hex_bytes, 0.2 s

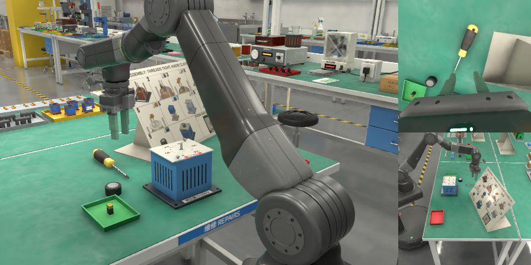R -225 356 1038, 1 100 0, 37 0 93, 42. Base. Camera 469, 0 32 95, 100 -1 0

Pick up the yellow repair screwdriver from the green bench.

A2486C90A807807ABE9D1800800800
